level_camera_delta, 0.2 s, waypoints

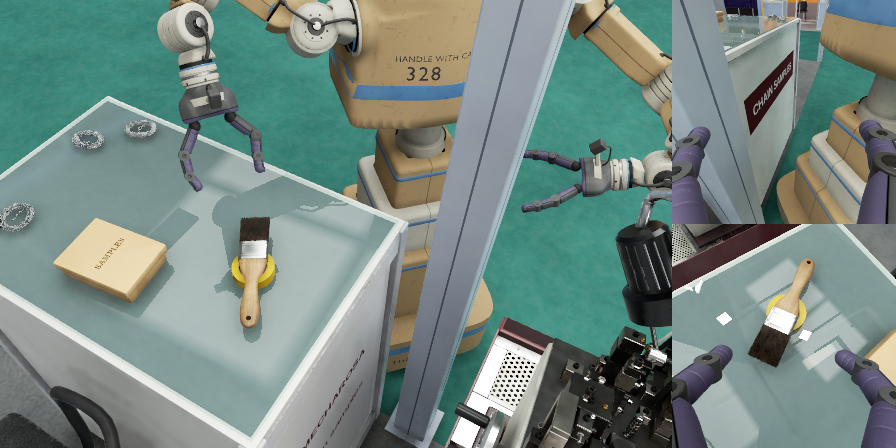R -177 677 687, 23 81 -54, -92 0 -40, 90, tips 0 -54 146, 0 53 147. L 388 818 815, -94 28 20, 19 -4 98, 126, tips 0 75 146, 0 -74 147. Camera 827, 0 76 65, 100 0 0

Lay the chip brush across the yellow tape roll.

done
